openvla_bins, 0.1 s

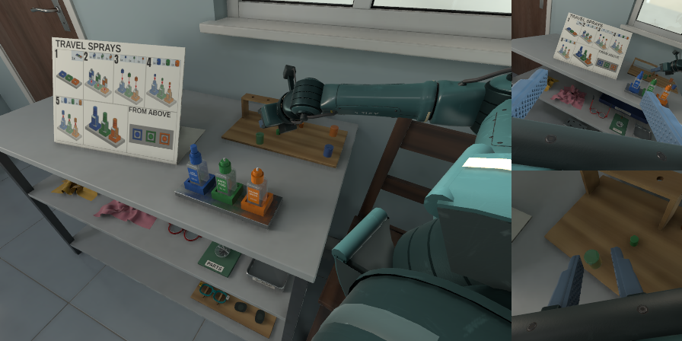R 39 -134 683, -30 3 95, 92 -25 30, 34. L -441 148 52, 6 -59 81, 100 1 -7, 110. Base. Head -41 40. Camera 431, 0 -77 -64

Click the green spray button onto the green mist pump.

136 126 139 129 132 131 79 128 128 128 128 128 128 255 128 128 128 128 128
